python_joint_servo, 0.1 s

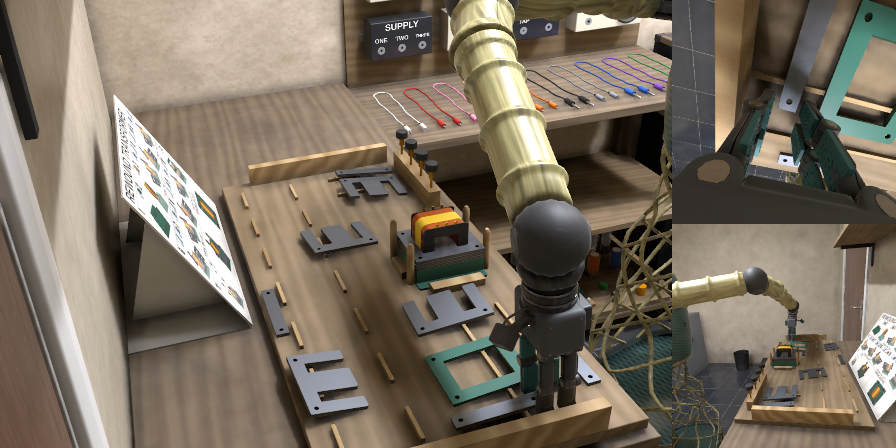R joints 100 -3 63 68 116 70 79, 786 239 50, -8 2 -100, -28 -96 0, 30. Torso joints 621. Camera 1353 738 728, -41 -76 -51, -86 50 -5
arm.servo_j([1.744, -0.053, 1.096, 1.191, 2.022, 1.216, 1.387])
arm.gripper.move(0.030)
torso.move(0.621)

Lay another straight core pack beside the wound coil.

arm.gripper.move(0.009)
